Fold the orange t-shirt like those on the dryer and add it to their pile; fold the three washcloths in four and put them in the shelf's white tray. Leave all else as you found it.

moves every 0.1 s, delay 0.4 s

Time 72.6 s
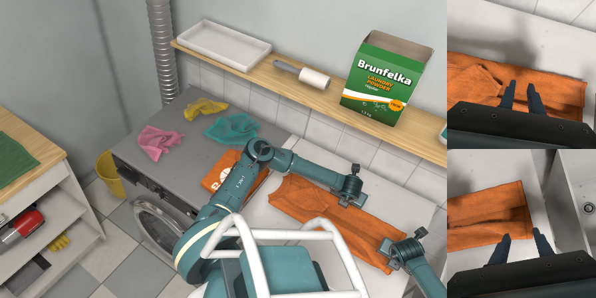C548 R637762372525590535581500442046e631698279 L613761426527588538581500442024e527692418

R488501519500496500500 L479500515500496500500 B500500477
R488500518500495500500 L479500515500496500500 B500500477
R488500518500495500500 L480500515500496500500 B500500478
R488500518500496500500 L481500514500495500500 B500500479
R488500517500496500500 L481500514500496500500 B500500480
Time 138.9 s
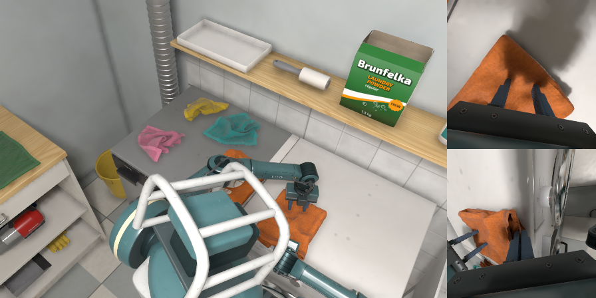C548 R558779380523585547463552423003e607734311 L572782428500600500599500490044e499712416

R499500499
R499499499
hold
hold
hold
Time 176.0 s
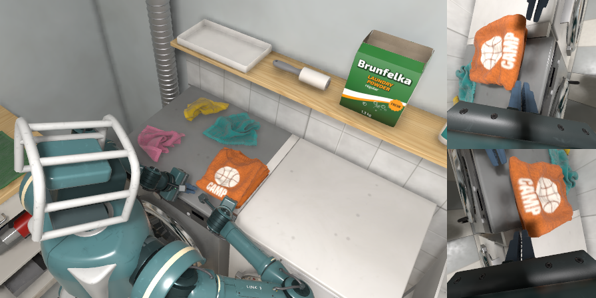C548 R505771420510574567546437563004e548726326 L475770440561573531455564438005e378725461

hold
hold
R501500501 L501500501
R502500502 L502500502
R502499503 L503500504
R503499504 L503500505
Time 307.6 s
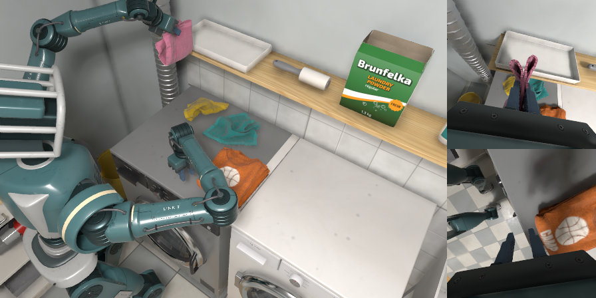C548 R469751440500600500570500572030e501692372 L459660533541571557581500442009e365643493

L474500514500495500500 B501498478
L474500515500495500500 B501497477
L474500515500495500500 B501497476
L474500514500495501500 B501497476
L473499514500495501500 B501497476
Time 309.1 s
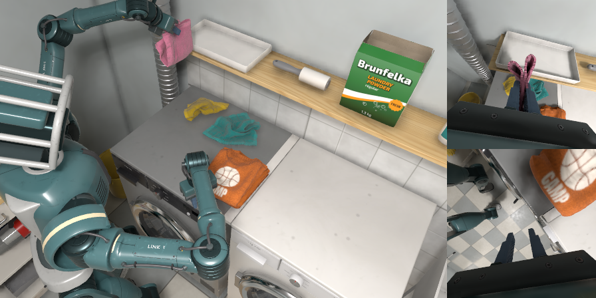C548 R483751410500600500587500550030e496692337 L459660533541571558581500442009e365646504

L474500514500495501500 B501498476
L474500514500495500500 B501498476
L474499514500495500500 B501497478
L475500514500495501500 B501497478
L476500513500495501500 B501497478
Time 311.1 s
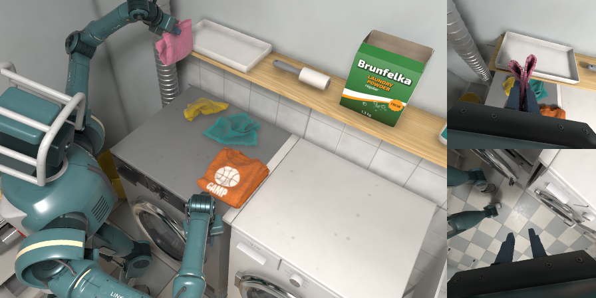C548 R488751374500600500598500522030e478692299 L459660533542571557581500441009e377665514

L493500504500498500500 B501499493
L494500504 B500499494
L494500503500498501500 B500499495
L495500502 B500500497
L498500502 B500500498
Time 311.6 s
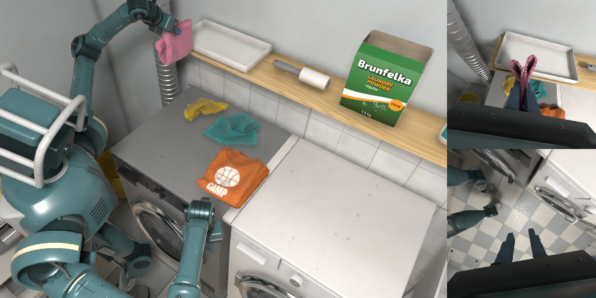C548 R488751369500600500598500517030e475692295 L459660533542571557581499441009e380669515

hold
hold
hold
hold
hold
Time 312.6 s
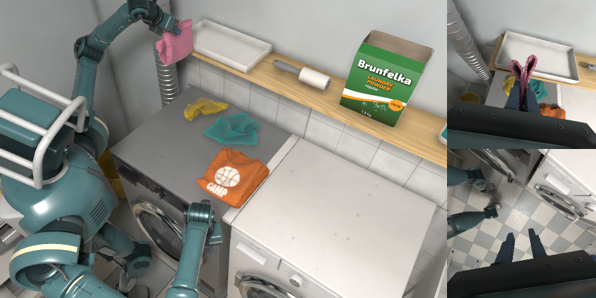C548 R488751367500600500599500516030e474692293 L459660533541571557581500441009e382671516

hold
hold
hold
hold
hold
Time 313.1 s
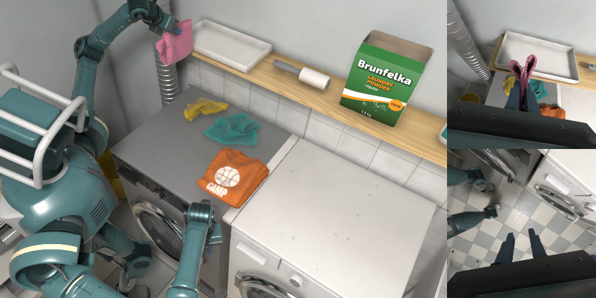C548 R488751367500600500599500516030e474692293 L459660533541571557581500441009e382671516

L502498503
L505496507
L509494512e508497499
L512492517e512497499
L515491521e514494498
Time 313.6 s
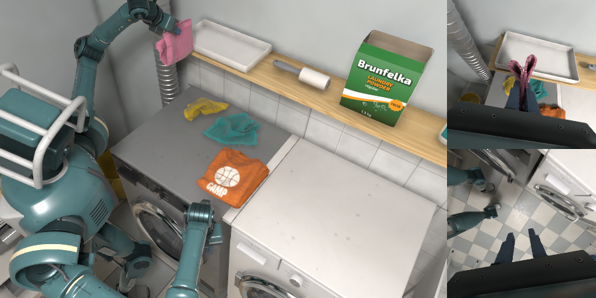C548 R488751367500600500599500516030e474692293 L459660533541571557581500441009e382671516

L517491522e515495498
L517494522
L517496522
L517497523
L517499523501500499500
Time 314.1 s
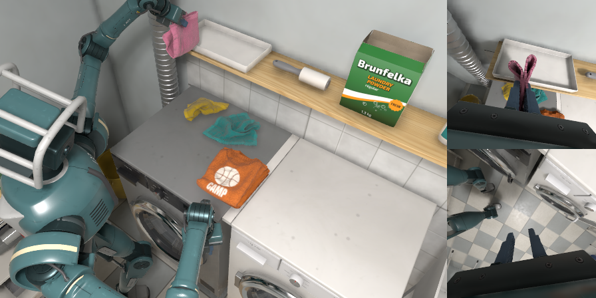C548 R488751367500600500599500516030e474692293 L465656542541571557581500441009e387668515

L517501523
L517501523
L518502522501499500500
L518503521
L520506519501500501500
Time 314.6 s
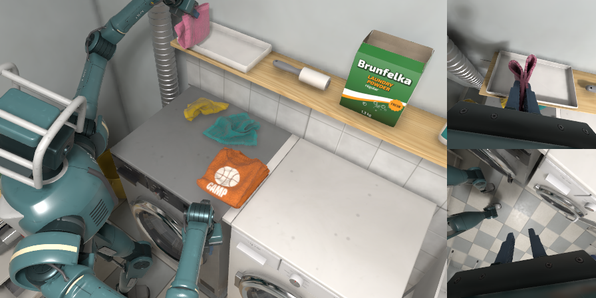C548 R488751367500600500599500516030e474692293 L475655554542571557581500441009e395664513

L521509515502500502500
L522512507502499502500
L523514500502499502500
L521515493503500503500
L520516489503500503500
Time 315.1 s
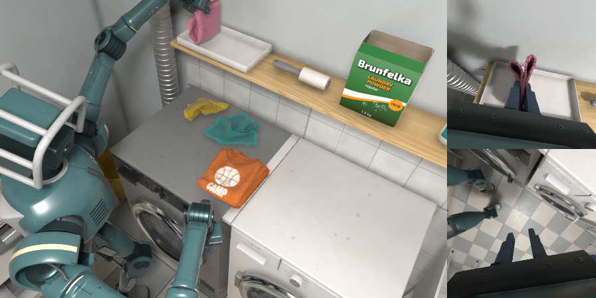C548 R488751367500600500599500516030e474692293 L485658566541571557581501441009e405661509

L519515487503500503500
L519515486503499504500
L519515486503499504500
L519515486503500504500
L519514486503500504500
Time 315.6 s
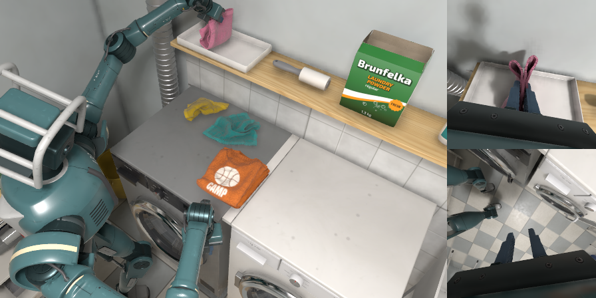C548 R488751367500600500599500516030e474692293 L497665564537570561581508441009e413661507

L520513485502500504500
L520512485502500504500
L520511485502500503500
L521511484503500503500
L521510484503500503500
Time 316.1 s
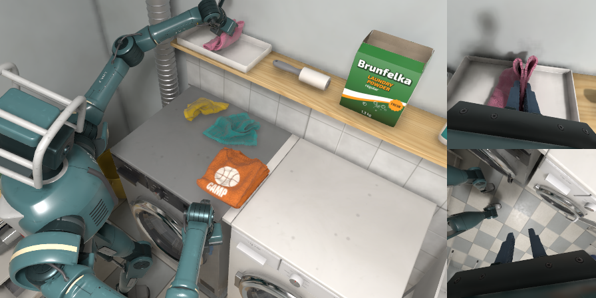C548 R488751367500600500599500516030e474692293 L506673557533570564580515442009e421662504

L520509485502500503500
L518508487502500503500
L514505490
L509503493501500501500
L504501497501500501500
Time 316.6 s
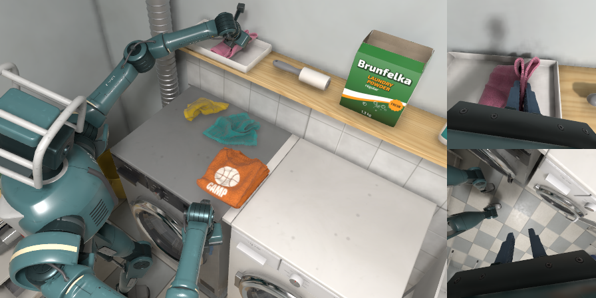C548 R488751367500600500599500516030e474692293 L518679547528569567579523443009e431663497

hold
L500500500
hold
hold
hold
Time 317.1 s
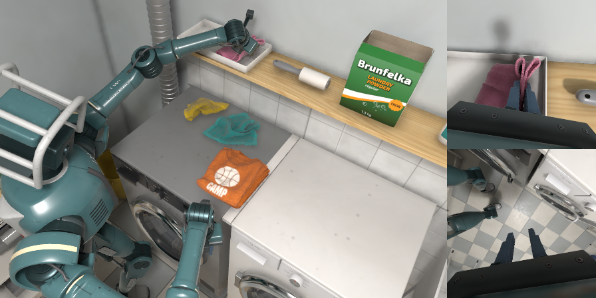C548 R488751367500600500599500516030e474692293 L524681544527568568578526444009e438664491

L501500500501500502500
L501500500503500504500
L502501499505500507500
L503502500507500509500
L504503500508500511500
L503502500508500510500
L502502500506500508500
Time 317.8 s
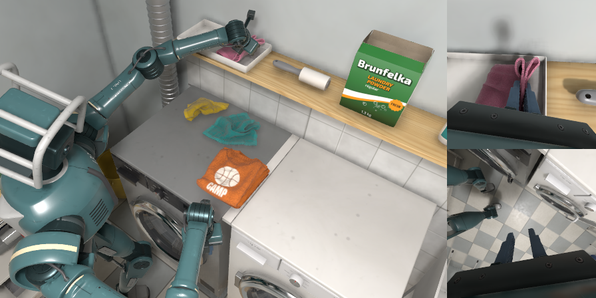C548 R488751367500600500599500516030e474692293 L524682543525568569577529444009e440664490

L501501500504500505500
hold
L500500500501500501500
hold
hold
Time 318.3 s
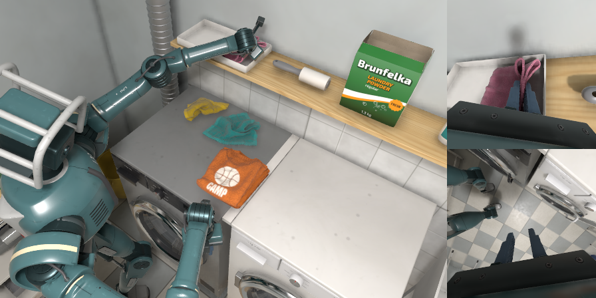C548 R488751367500600500599500516030e474692293 L526683544514562577571548448009e448667481

hold
L500499500500500500523
hold
L500500500
hold
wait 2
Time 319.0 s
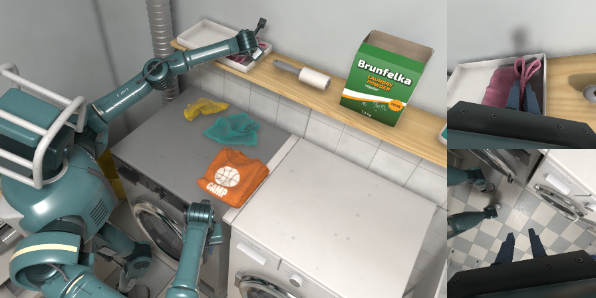C548 R488751367500600500599500516030e474692293 L526683543513561578570550449012e449668480

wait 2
L501499498499500498500
L503497495497500495500
L505494491495500492500
L506492487494501490500
L506489483494501489500
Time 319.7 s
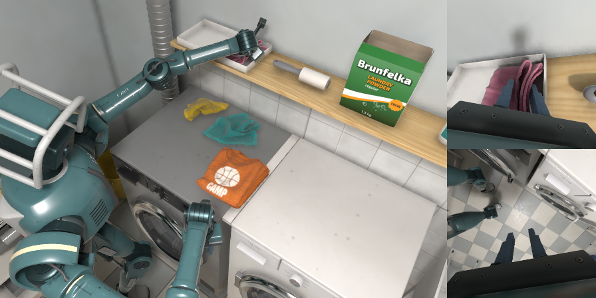C548 R488751367500600500599500516030e474692293 L526683543513561578570550449032e449668480

L505485481494501488500
L500483482495501489500
L494481485495500491500e481484510
L489480489495500493500
L487480491495500494500
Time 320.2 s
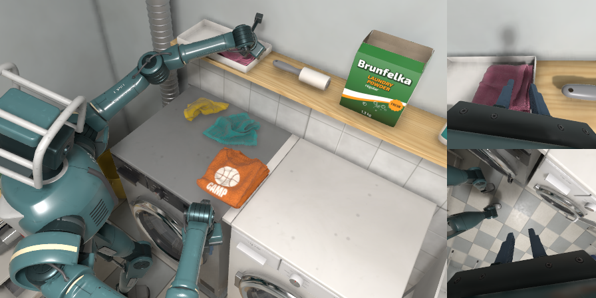C548 R488751367500600500599500516030e474692293 L528679538523565573576534445032e445664483

L484481493495500494500
L482483495495500494500
L479487498495500495500
L478490500496500497500
L476492504496500498500
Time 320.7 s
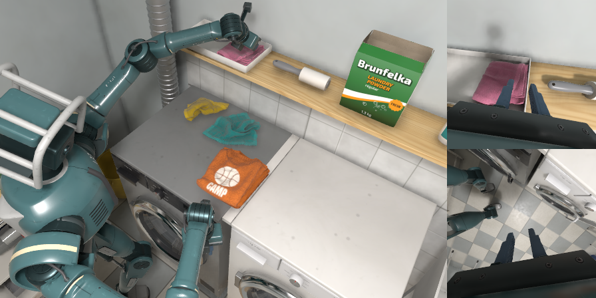C548 R488751367500600500599500516030e474692293 L525669530535566566580516442032e435657489

L476494506496500499500
L478496508496500499500
L481498508497500499500
L485499507
L490500505499500500500
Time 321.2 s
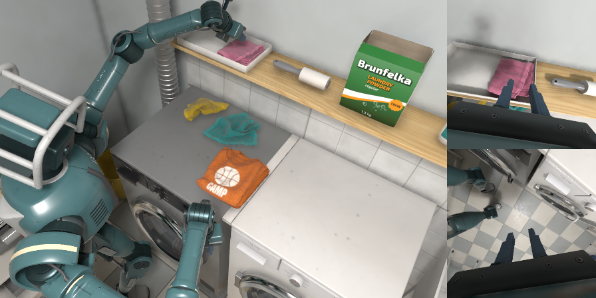C548 R488751367500600500599500516030e474692293 L514662529540568561581504441032e423655497

L495500502499500500500
hold
hold
hold
L495501496500500500494
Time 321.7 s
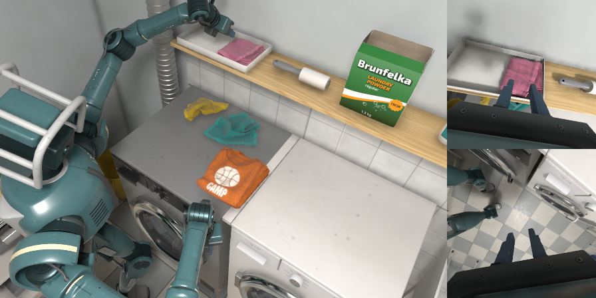C548 R488751367500600500599500516030e474692293 L504661533542571557581500441032e415656503

L489502490
L481503483
L475506477
L470512474
L468517475
L471526481499499501500
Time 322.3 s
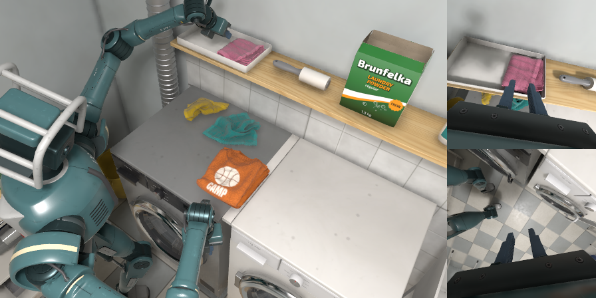C548 R488751367500600500599500516030e474692293 L501661530542571557581500441026e412657504

L475535487498499502500e480518512
L480541492e482521512
L484543494498500501500e484523511
L487544497498500501500
L488544498
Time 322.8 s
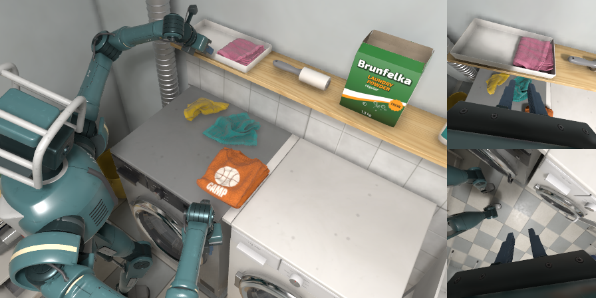C548 R488751367500600500599500516030e474692293 L486669519542571557581500441026e401663511

L488544499499500502500
L489544501498500502500
L490544504
L489544506
L489544508498500501500
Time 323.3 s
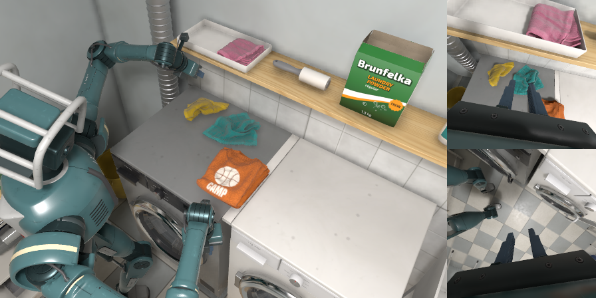C548 R488751367500600500599500516030e474692293 L478692516540573556581500442026e392676517

L490543510
L490542512
L490541514499500500500
L490541516
L490540518499500501500
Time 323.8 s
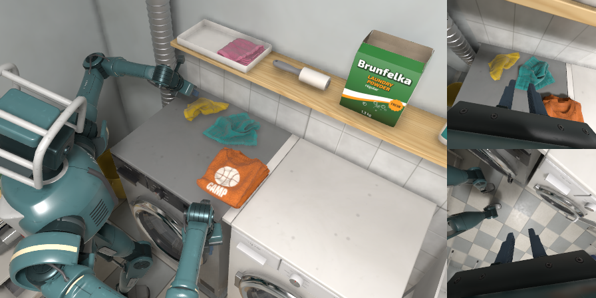C548 R488751367500600500599500516030e474692293 L472716518539575554581500442026e384690520

L491537518e485508497
L493532517e487502498
L495524514499500500500
L497516510
L499508505
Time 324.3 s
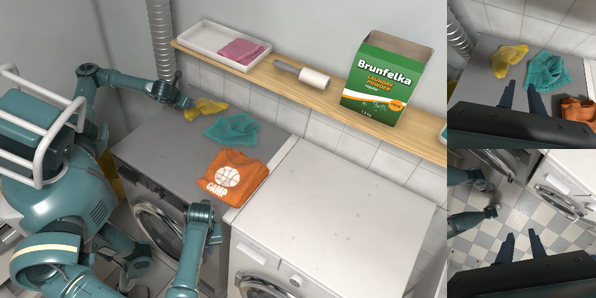C548 R488751367500600500599500516030e474692293 L466741527538576553581500442026e374700519

hold
hold
hold
hold
hold
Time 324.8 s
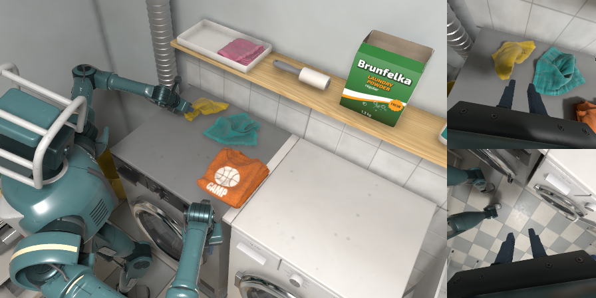C548 R488751367500600500599500516030e474692293 L464751533538577552581500442026e370701518

hold
L500499499
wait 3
L502501504500500500538
L503502510
L505504516499500501500
L507506521
L508508524499500501500
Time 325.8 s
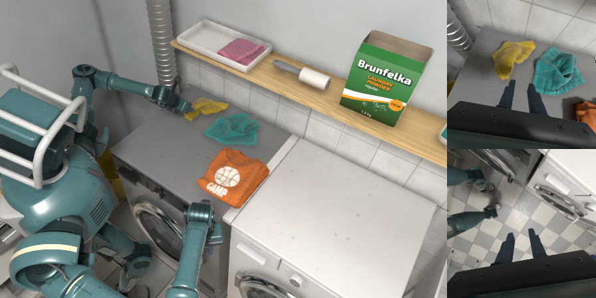C548 R488751367500600500599500516030e474692293 L464750533538577552581500442026e370701518

L509510526499500501500
L509511526499501501500
L509512526498501501500
L510512525
L510514524499500501500
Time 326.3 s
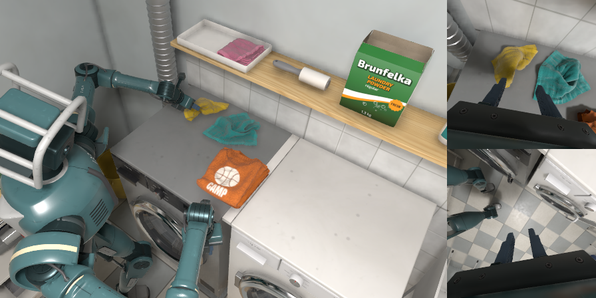C548 R488751367500600500599500516030e474692293 L467753542537578551581500442064e373700518

L510515523499500501500
L510517522
L510518521499500500500
L510520520498500501500
L509520518
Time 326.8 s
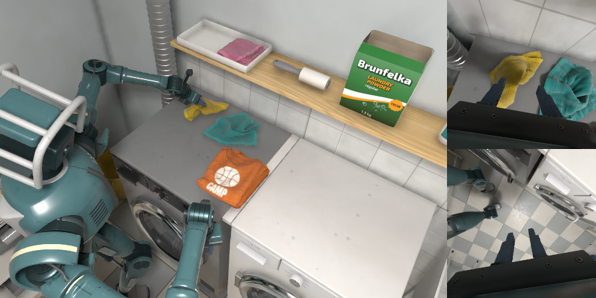C548 R488751367500600500599500516030e474692293 L472760556535580549581500441064e381697520

Re501500500 L508518515e520506498
L506514511e514508499
L503510507499499501500e510505498
L502504503
L501501501500500500500
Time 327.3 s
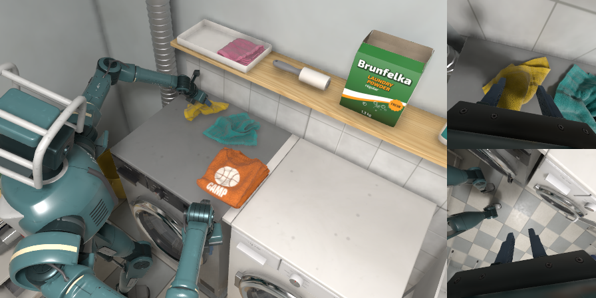C548 R488751367500600500599500516030e474692293 L477770567534582547581500441064e393695520

L500500500
hold
hold
hold
L500501500
